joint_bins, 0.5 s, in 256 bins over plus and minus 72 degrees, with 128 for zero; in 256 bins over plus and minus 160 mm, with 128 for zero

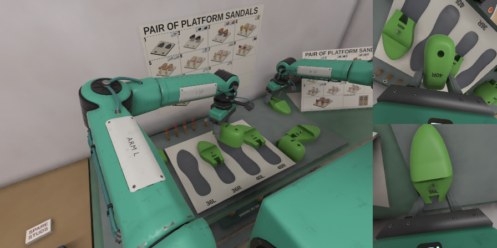R joints 86 55 -98 67 -90 68 11, 721 -515 29, 19 0 -98, -1 100 0, 55. L joints 103 8 -104 91 -78 77 105, 546 -68 122, 0 0 -100, -41 91 0, 54. Torso joints 587. Base. Camera 84 257 614, 73 -28 -62, -42 -90 -8

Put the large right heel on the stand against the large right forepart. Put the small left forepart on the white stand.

128 128 128 128 128 128 128 105 126 102 134 119 127 130 107 101 128 128 128 128
